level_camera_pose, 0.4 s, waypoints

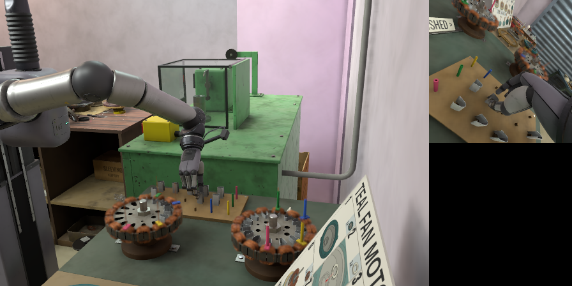R -53 417 876, 17 99 -5, -29 0 -96, 8, tips 12 25 105, 13 55 105, 5 36 62, -8 34 55. Base. Camera 449, -1 31 95, 100 3 0
R487604469517599495471500404008t500500500i500500500m500500500r500500500 B500500500

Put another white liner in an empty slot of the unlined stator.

R487605469517599495471500404000t500507500i500494500
